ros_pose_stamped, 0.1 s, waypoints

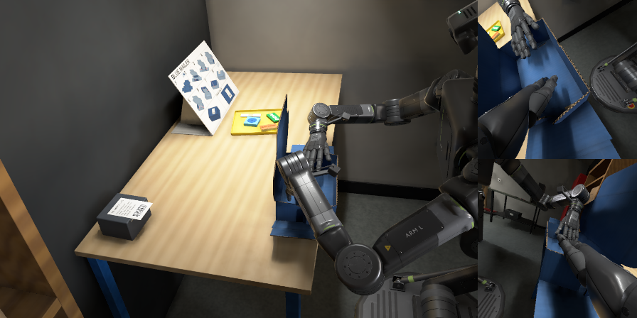R 411 -144 814, -27 45 -85, 21 89 41, 27, tips 56 104 74, 26 139 102, 4 154 101, -18 145 98, -40 123 82. L 434 111 826, -16 30 -94, -12 94 32, 30, tips 55 -104 74, 27 -144 96, 4 -154 102, -18 -145 97, -40 -123 85. Base. Camera 328 971 1649, 27 -78 -57, -96 -27 -9
right_pose: {position: {x: 0.4113, y: -0.1438, z: 0.8145}, orientation: {x: -0.074, y: -0.959, z: -0.225, w: 0.156}}
right_gripper: {position: 0.0274}
right_thumb: {thumb_x: 0.0556, thumb_y: 0.1040, thumb_z: 0.0743}
right_index: {index_x: 0.0260, index_y: 0.1389, index_z: 0.1024}
right_middle: {middle_x: 0.0040, middle_y: 0.1538, middle_z: 0.1014}
right_ring: {ring_x: -0.0178, ring_y: 0.1449, ring_z: 0.0979}
right_little: {little_x: -0.0400, little_y: 0.1235, little_z: 0.0821}
left_pose: {position: {x: 0.4336, y: 0.1109, z: 0.8264}, orientation: {x: 0.070, y: -0.982, z: -0.159, w: 0.070}}
left_gripper: {position: 0.0298}
left_thumb: {thumb_x: 0.0552, thumb_y: -0.1038, thumb_z: 0.0742}
left_index: {index_x: 0.0269, index_y: -0.1436, index_z: 0.0965}
left_middle: {middle_x: 0.0041, middle_y: -0.1535, middle_z: 0.1016}
left_ring: {ring_x: -0.0177, ring_y: -0.1450, ring_z: 0.0970}
left_little: {little_x: -0.0402, little_y: -0.1228, little_z: 0.0851}
base: {forward: 0.0000, left: 0.0000, turn_left: 0.000}

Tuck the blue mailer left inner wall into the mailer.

right_pose: {position: {x: 0.4198, y: -0.1402, z: 0.8027}, orientation: {x: -0.065, y: -0.966, z: -0.225, w: 0.111}}
right_gripper: {position: 0.0284}
right_thumb: {thumb_x: 0.0561, thumb_y: 0.1034, thumb_z: 0.0741}
right_index: {index_x: 0.0272, index_y: 0.1437, index_z: 0.0965}
right_middle: {middle_x: 0.0045, middle_y: 0.1534, middle_z: 0.1016}
right_ring: {ring_x: -0.0182, ring_y: 0.1440, ring_z: 0.0987}
right_little: {little_x: -0.0400, little_y: 0.1242, little_z: 0.0818}
left_pose: {position: {x: 0.4316, y: 0.1150, z: 0.8191}, orientation: {x: 0.069, y: -0.977, z: -0.187, w: 0.079}}
left_gripper: {position: 0.0158}
left_thumb: {thumb_x: 0.0557, thumb_y: -0.1037, thumb_z: 0.0746}
left_index: {index_x: 0.0269, index_y: -0.1428, index_z: 0.0969}
left_middle: {middle_x: 0.0033, middle_y: -0.1400, middle_z: 0.1144}
left_ring: {ring_x: -0.0177, ring_y: -0.1450, ring_z: 0.0968}
left_little: {little_x: -0.0403, little_y: -0.1230, little_z: 0.0849}
base: {forward: 0.0003, left: 0.0000, turn_left: 0.000}
